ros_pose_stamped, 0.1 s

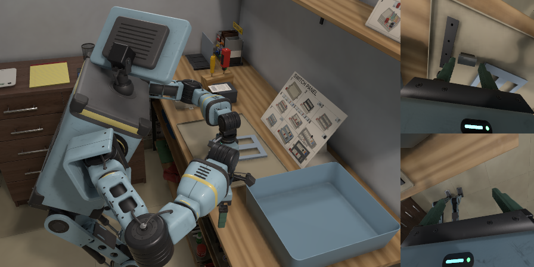R 401 -335 193, 0 0 -100, 0 -100 0, 110. L 505 35 58, 1 0 -100, -31 95 -1, 54. Base. Camera 216 -1066 1027, 13 80 -59, 99 -13 4
right_pose: {position: {x: 0.4007, y: -0.3346, z: 0.1933}, orientation: {x: -1.000, y: 0.001, z: 0.002, w: 0.002}}
right_gripper: {position: 0.1100}
left_pose: {position: {x: 0.5049, y: 0.0353, z: 0.0585}, orientation: {x: -0.159, y: 0.987, z: -0.002, w: 0.003}}
left_gripper: {position: 0.0539}
base: {forward: 0.0000, left: 0.0000, turn_left: 0.000}

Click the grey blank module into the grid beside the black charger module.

right_pose: {position: {x: 0.4007, y: -0.3346, z: 0.1931}, orientation: {x: -1.000, y: 0.001, z: 0.002, w: 0.002}}
left_pose: {position: {x: 0.5042, y: 0.0349, z: 0.0454}, orientation: {x: -0.159, y: 0.987, z: 0.000, w: 0.001}}
